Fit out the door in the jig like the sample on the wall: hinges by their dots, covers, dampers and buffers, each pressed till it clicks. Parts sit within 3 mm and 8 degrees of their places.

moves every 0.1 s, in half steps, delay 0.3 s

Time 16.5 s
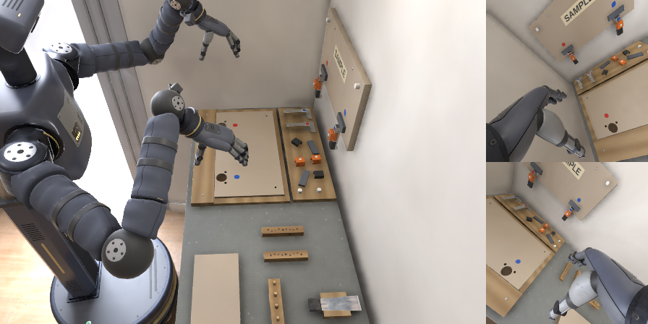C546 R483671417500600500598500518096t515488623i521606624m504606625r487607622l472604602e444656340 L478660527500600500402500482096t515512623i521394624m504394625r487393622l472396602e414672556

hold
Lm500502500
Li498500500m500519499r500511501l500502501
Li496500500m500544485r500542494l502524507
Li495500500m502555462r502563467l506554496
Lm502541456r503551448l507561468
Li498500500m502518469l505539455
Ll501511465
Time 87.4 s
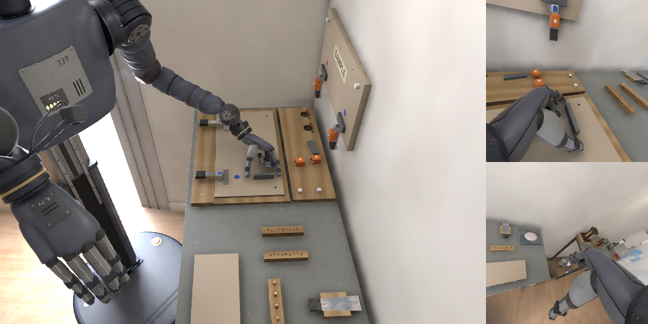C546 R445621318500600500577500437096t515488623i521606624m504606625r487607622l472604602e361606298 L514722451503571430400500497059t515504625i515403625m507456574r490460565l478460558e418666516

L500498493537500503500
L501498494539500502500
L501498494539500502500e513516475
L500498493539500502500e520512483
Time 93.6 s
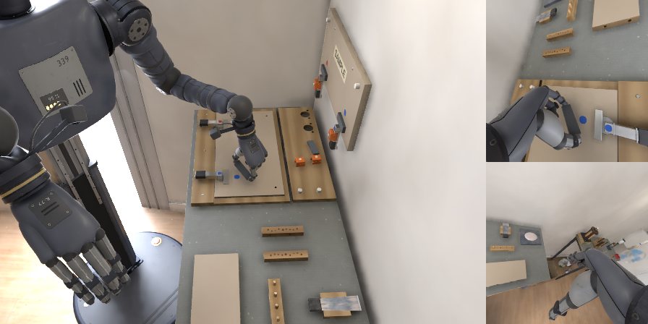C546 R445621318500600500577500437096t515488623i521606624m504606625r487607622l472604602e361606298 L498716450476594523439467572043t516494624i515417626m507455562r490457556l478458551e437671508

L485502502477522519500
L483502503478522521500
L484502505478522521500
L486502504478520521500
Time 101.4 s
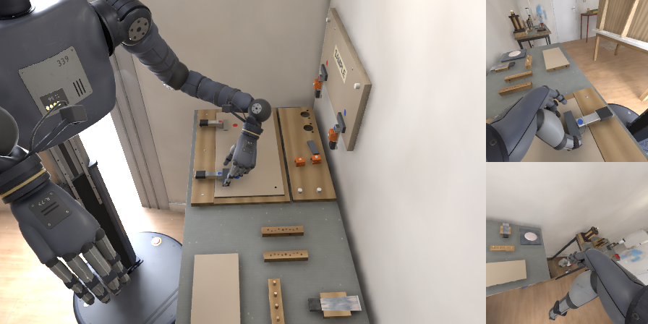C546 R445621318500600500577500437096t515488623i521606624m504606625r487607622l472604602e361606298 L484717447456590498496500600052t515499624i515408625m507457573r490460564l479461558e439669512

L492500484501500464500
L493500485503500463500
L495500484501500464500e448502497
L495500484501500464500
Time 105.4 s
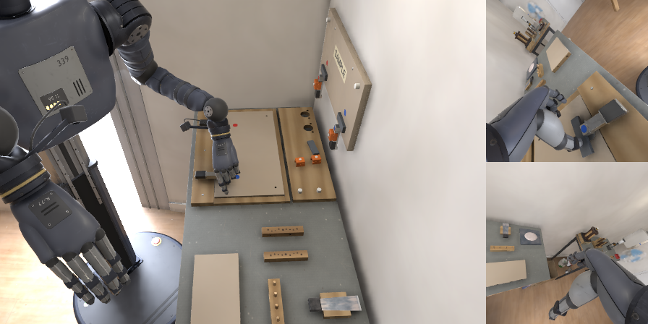C546 R445621318500600500577500437096t515488623i521606624m504606625r487607622l472604602e361606298 L484720440517598501495500600053t515500624i515406625m507456574r490460566l478461559e417668513

L503534505
L504542507t501498501
L505542508t502496501
L505534511
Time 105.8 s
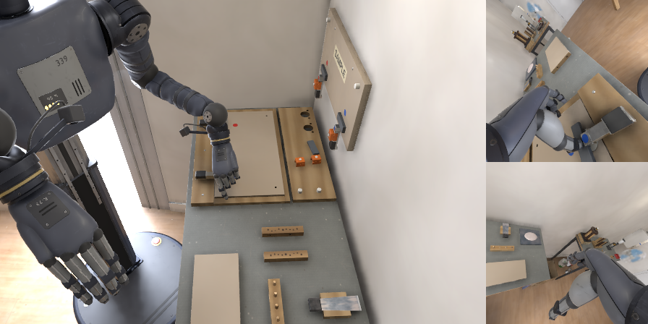C546 R444621318500600500577500437096t515488623i521606624m504606625r487607622l472604602e361606298 L484721438518598502495499600055t514502624i515406625m507456574r490460566l478461559e417669512

L504504514t504493501
L500476512t504492501
L499472506t504495501
L496482500t500500501
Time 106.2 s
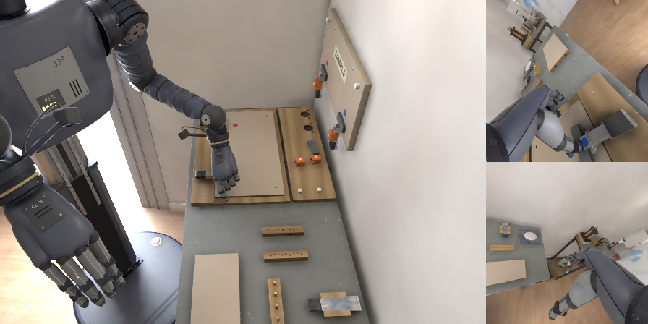C546 R444621318500600500577500437096t515488623i521606624m504606625r487607622l472604602e361606298 L484722438518598506494495600057t513503624i515406625m507456574r490460566l478461559e417670511

Lt499503500
hold
hold
hold
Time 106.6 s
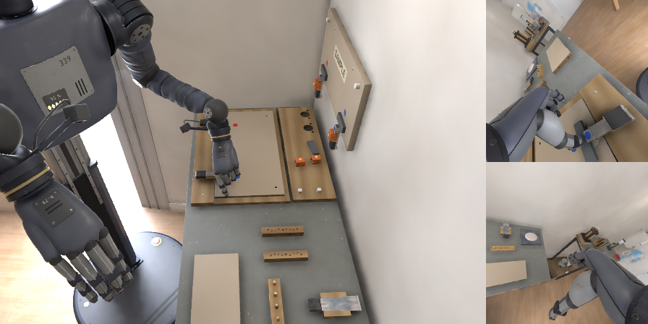C546 R446621319500600500578500437096t515488623i521606624m504606625r487607622l472604602e361606298 L484718439517598502495499600051t517497625i515406625m507456574r490460566l478461559e417668514

L504500502
L503500501
hold
hold
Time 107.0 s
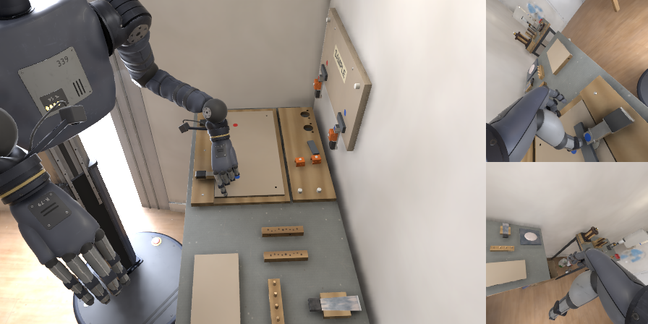C546 R445621318500600500577500437096t515488623i521606624m504606625r487607622l472604602e361606298 L484718439517598501495500600054t515500625i515406625m507456574r490460566l478461559e417668514

hold
hold
L508480505t500498500i500503500
L516462511t500493501i500508501m500500498r500500499l500500499e513498506
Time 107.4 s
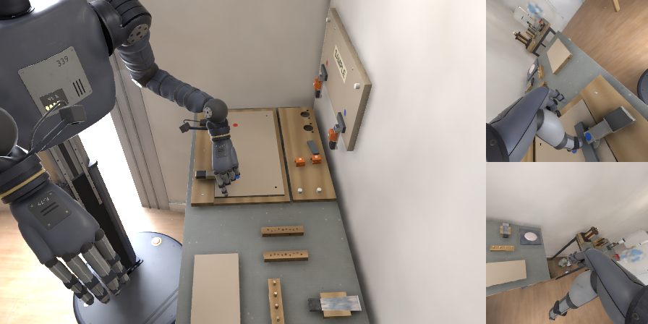C546 R445621318500600500577500437096t515488623i521606624m504606625r487607622l472604602e361606298 L484718439517598501495500600054t515500625i515406625m507456574r490460566l478461559e417668514

L546468528499498498500t500498500i500503500m499500500r500500501l501500500
L575486548501494497500t500501500i500498500
L593496558501494497500m500500501r500500501l500500501
L597500560501494497500e554492511
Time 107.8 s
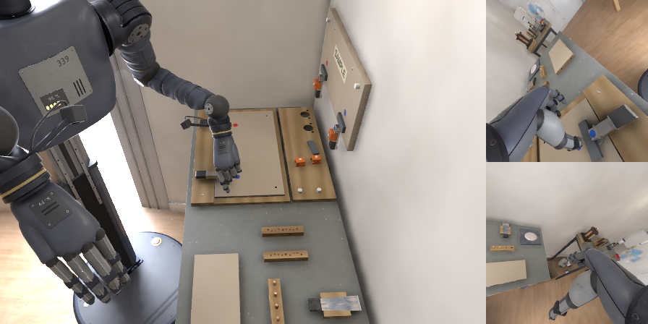C546 R445621318500600500577500437096t515488623i521606624m504606625r487607622l472604602e361606298 L487713441518598501495500600047t515496625i515411626m507456573r490460565l478461559e421667515

L597500560501494494500e551494506
L593500558501494494500e553492505
L593498558500494496500e554490504
L594498559500494496500e557490500
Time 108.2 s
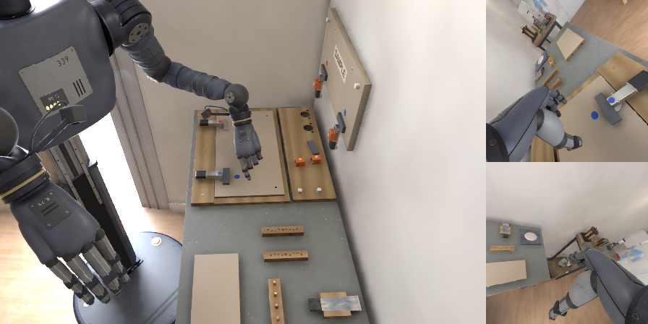C546 R445621318500600500577500437096t515488623i521606624m504606625r487607622l472604602e361606298 L504712451519598502491500600051t515498625i515408626m506456574r490460566l479461560e430666518

L594500559502494496500
L594502559502494496500
L594500559501494494500
L593500558501494494500
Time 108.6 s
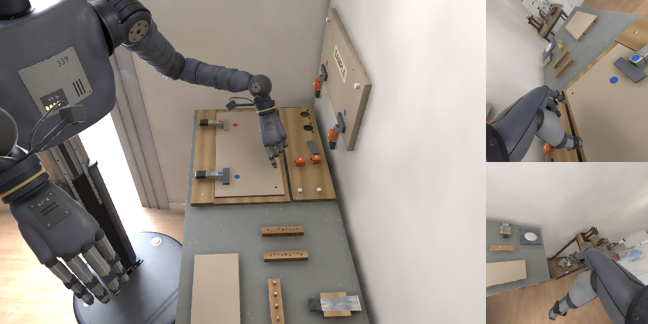C546 R445621318500600500577500437096t515488623i521606624m504606625r487607622l472604602e361606298 L526712465523597503487500599051t515498625i515408626m506456574r490460566l478461560e445663518

L590500557501494494500
L586502555500494496500
L563514541501494497500
L538526523
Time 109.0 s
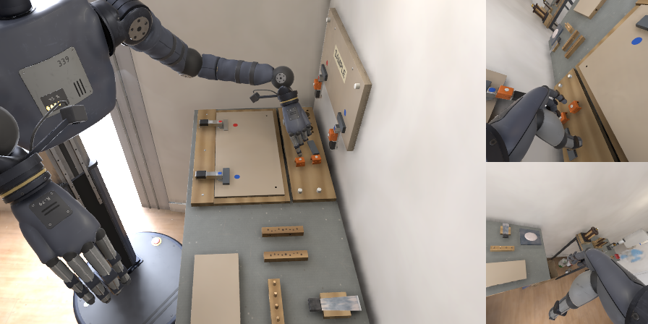C546 R445621318500600500577500437096t515488623i521606624m504606625r487607622l472604602e361606298 L547712478525597505482500598051t515498625i515408626m506456574r490460566l478461560e459659516

L515522509
hold
hold
hold
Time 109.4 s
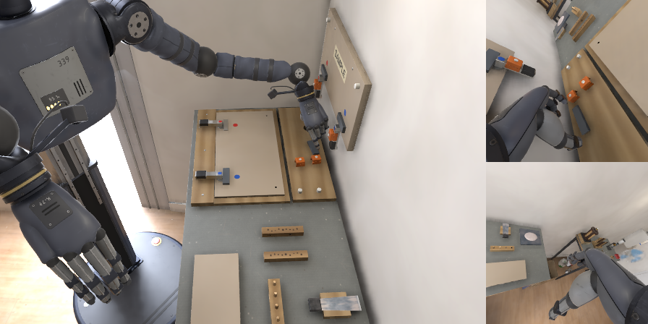C546 R445621318500600500577500437096t515488623i521606624m504606625r487607622l472604602e361606298 L559716485526596505479500598051t515498625i515408626m506456574r490460566l478461560e467657512

hold
hold
hold
L497498499
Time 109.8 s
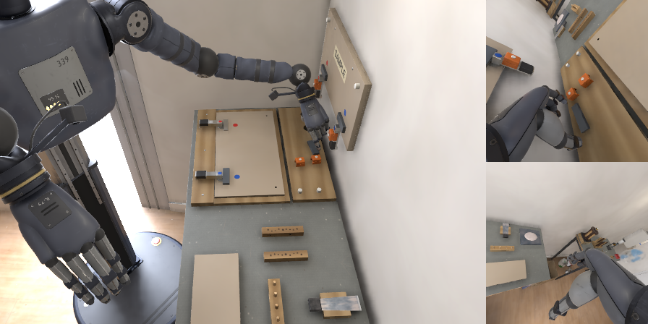C546 R445621318500600500577500437096t515488623i521606624m504606625r487607622l472604602e361606298 L559716485527596506479500598051t515498625i515408626m506456574r490460566l478461560e467657512

hold
hold
hold
hold
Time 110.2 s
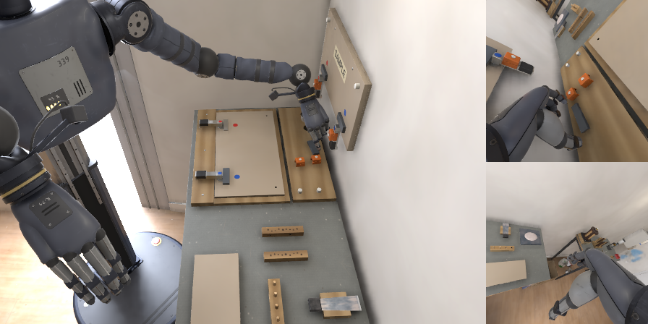C546 R445621318500600500577500437096t515488623i521606624m504606625r487607622l472604602e361606298 L559716485526596506479500598051t515498625i515408626m506456574r490460566l478461560e467657512

L500512500
L500524500
L500532500
L501530497
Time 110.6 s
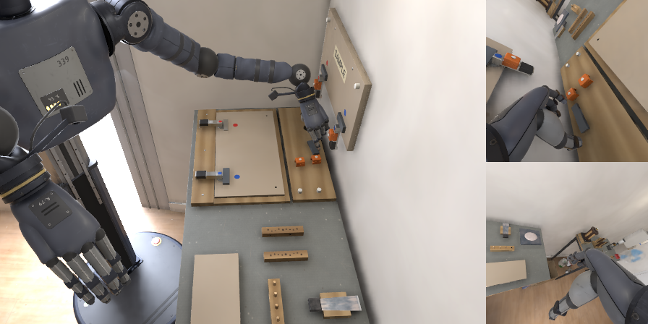C546 R445621318500600500577500437096t515488623i521606624m504606625r487607622l472604602e361606298 L558716485527596506479500598051t515498625i515408626m506456574r490460566l478461560e467657512

L501524497
L499518498
hold
hold
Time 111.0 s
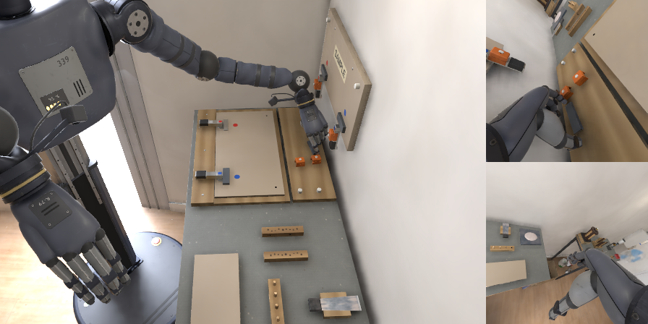C546 R445621318500600500577500437096t515488623i521606624m504606625r487607622l472604602e361606298 L558722485526596506479500598051t515498625i515408626m506456574r490460566l478461560e467659509

Lt500497500i500504500r500500499
Lt500491501i500510501m500500497r500500497l501500498
Lt501485500i501516500
L501504502499500498500t501486500i501515500m500500497r500500497l501500497
L501506502497500499500t501488499i501512499m500500497r500500497l501500497
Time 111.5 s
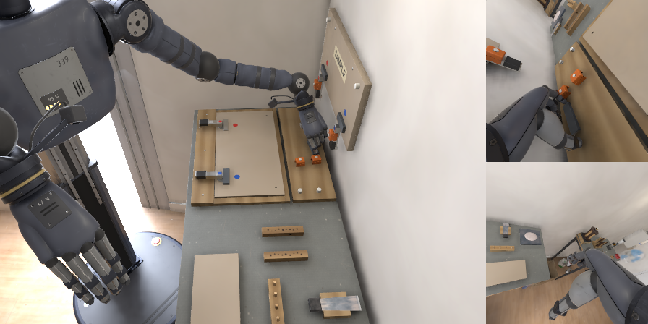C546 R445621318500600500577500437096t515488623i521606624m504606625r487607622l472604602e361606298 L558724485527596506479500598052t515499625i515408625m506456574r490460566l478461560e468659508

L501506502497500499500t501487499i501513499m500500497r500500497
L501504502t501486499m500500497r500500497l500500498
L501488502t501485499i500513499m500500497r500500497l500500498
L499470503
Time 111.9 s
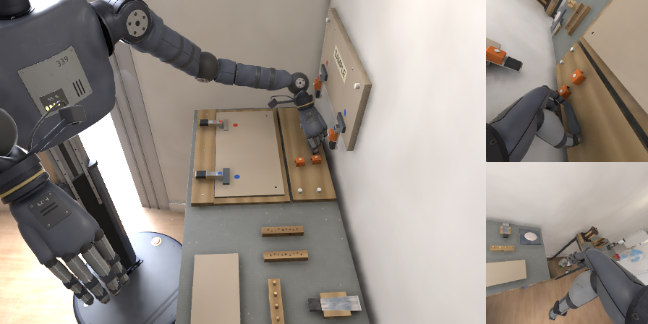C546 R445621318500600500577500437096t515488623i521606624m504606625r487607622l472604602e361606298 L558723485527596505479501598043t515493625i515415626m506456570r490460562l479461557e468659508

L497454502i501513499m500500497r500499497l500499498
L483452506
L449466520500504500500m500500497l500499498
L415486534498506501500
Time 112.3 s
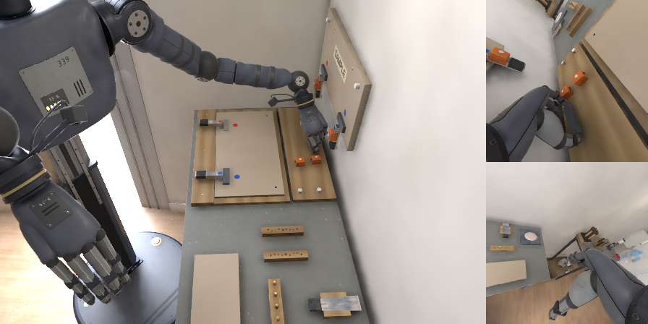C546 R445621318500600500577500437096t515488623i521606624m504606625r487607622l472604602e361606298 L559720485527596505479501598042t515493624i514415625m506456566r490460559l479461554e466658511

L396498542498506501500i501514499m500499498r499499499l500499499
L394500543500506500500
L394500543500508500500
L396502542500508500500r500498499
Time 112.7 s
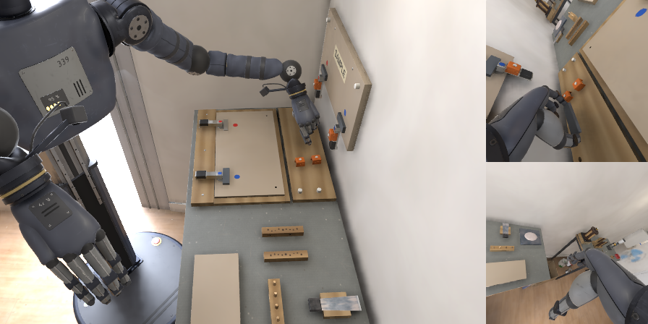C546 R445621318500600500577500437096t515488623i521606624m504606625r487607622l472604602e361606298 L549714489527596504481502598042t515493624i515415626m506456563r490460557l479460552e457658518

L396502542499506503500
L396500542499506503500
L396500542500508500500
L396500542500508500500
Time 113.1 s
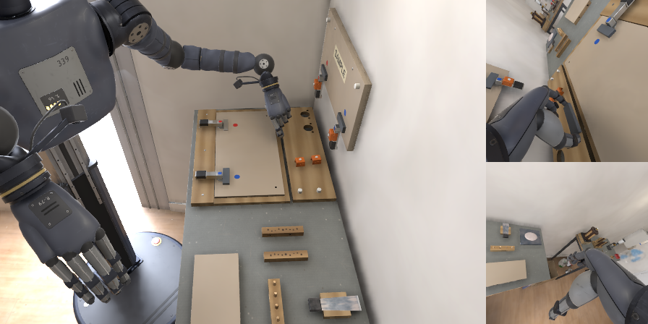C546 R445621318500600500577500437096t515488623i521606624m504606625r487607622l472604602e361606298 L526714498528596502486502599043t515493624i515415625m506455562r490458556l478459551e435658526

L396502542501506502500
L398502540501506502500
L407510537498506501500
L425522531498506501500
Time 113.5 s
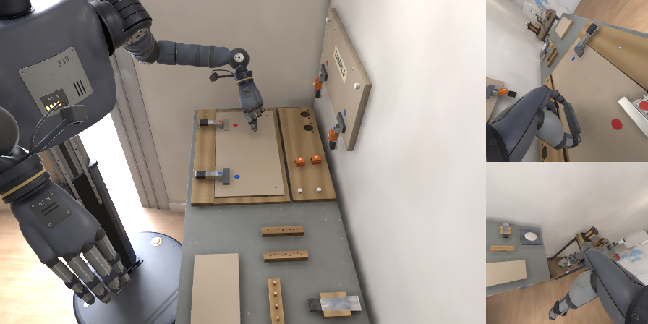C546 R445621318500600500577500437096t515488623i521606624m504606625r487607622l472604602e361606298 L504714507528596501491502600043t515493624i515415625m506455562r490457556l478459551e415655529

L455532519
L484536508
L498524501501500502500
hold
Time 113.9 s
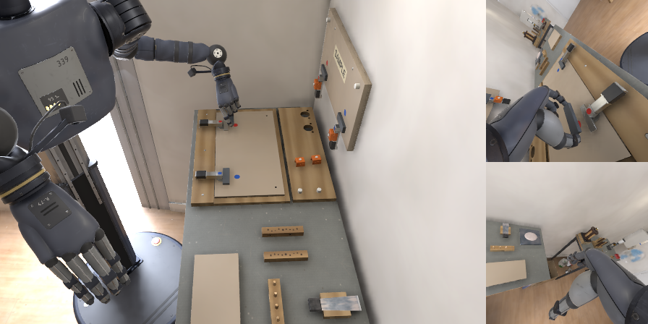C546 R445621318500600500577500437096t515488623i521606624m504606625r487607622l472604602e361606298 L484716515528596499496502600043t515493624i515415625m506455562r490457556l478459551e399650527

hold
hold
hold
hold
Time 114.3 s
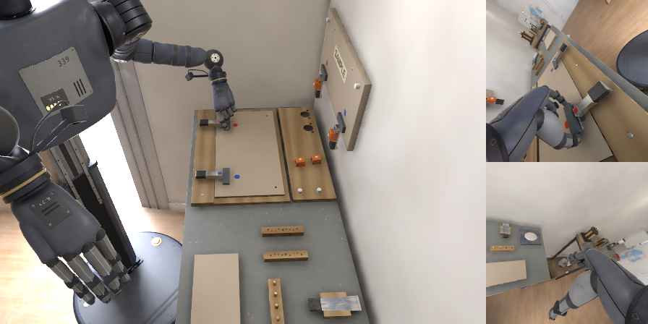C546 R445621318500600500577500437096t515488623i521606624m504606625r487607622l472604602e361606298 L482721516527596499496502600043t515493624i515415625m506455562r490457556l478459551e399651526

L496502498
L493504497
L493506497
L497506499
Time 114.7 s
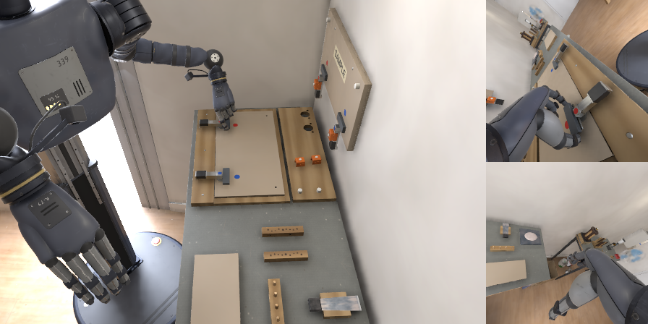C546 R445621318500600500577500437096t515488623i521606624m504606625r487607622l472604602e361606298 L482721516527596499496502600043t515493624i515415625m506455562r490457556l478459551e399651526

L498508501
L500508500
L500506500
hold
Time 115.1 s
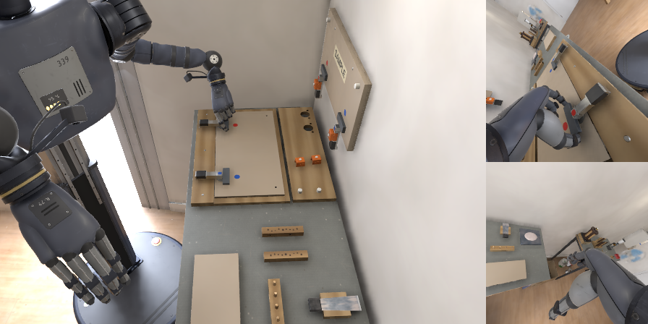C546 R445621318500600500577500437096t515488623i521606624m504606625r487607622l472604602e361606298 L481722515527596499496502600043t515493624i515415625m506455562r490457556l478459551e398652525

hold
L500500500t501493500i500507500
Lt501500500i500501500
L500498500t500501500i500498500
L500496500t500503500i500497500
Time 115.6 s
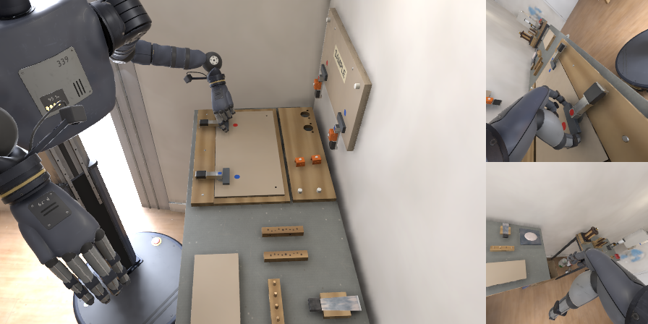C546 R445621318500600500577500437096t515488623i521606624m504606625r487607622l472604602e361606298 L481723515527596500496502600044t515493624i515415625m506455562r490457556l478459551e398652525

L500488500t500503500i500496500
L501480497t500506500i500494500m500501503r500501502l500501502
L502480480t500504500m500501506r500503503l500501504
L502486461r500502506l500501503
L503496448m500500506r500501504l501501505
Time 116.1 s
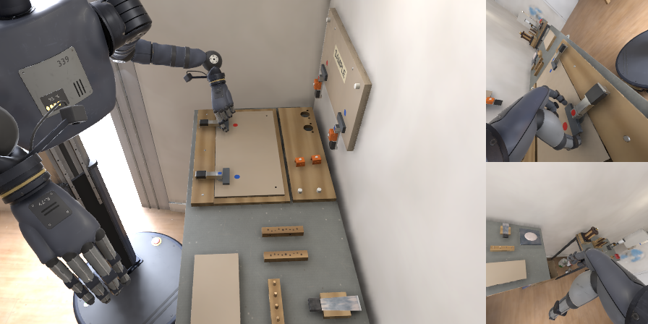C546 R445621318500600500577500437096t515488623i521606624m504606625r487607622l472604602e361606298 L481720515527596499496502600050t515497624i515410626m506455563r490457556l478459552e397651526

L503504448m500500506l501501504
L502512466m500500505r500500502l501501504
L501516487m500500503r500500502
L502520499r500500502
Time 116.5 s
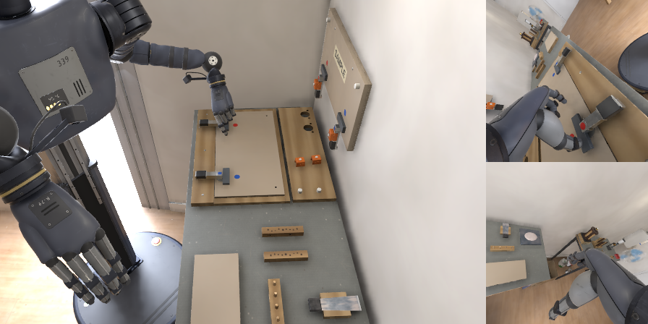C546 R445621318500600500577500437096t515488623i521606624m504606625r487607622l472604602e361606298 L481719507527596500496501600053t515500624i515407625m506456570r490460561l478460556e396652525

L501526502t501499500r500500502
L502534503r500500502
L504540507t503497501r500500502
Lt504496501
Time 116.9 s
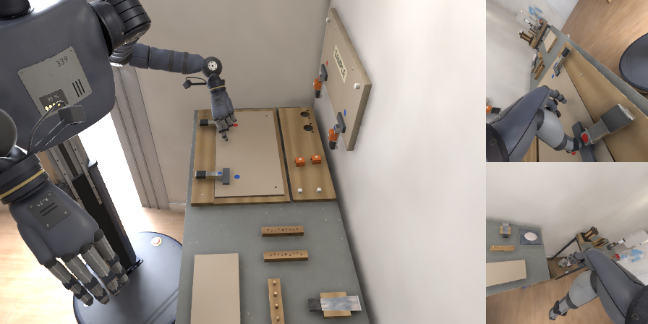C546 R444621318500600500577500437096t515488623i521606624m504606625r487607622l472604602e361606298 L481721503527596500496501600055t513502624i515407625m506456574r490460564l479461559e396653523

L508532509t506495502
L506502510t508493502
L504472510t508492502
L501470506t508494501
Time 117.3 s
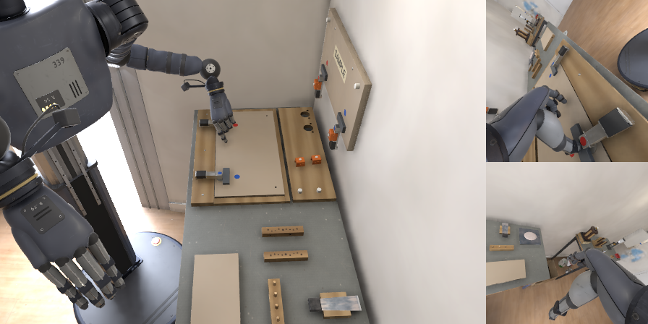C546 R444621317500600500577500437096t515488623i521606624m504606625r487607622l472604602e361606298 L481722503528596505495497600057t511504623i515407625m506456574r490460566l479461559e396654523

Lt501500500
Lt498503499
L498496497t497503499
L502496499t498498499i500504500
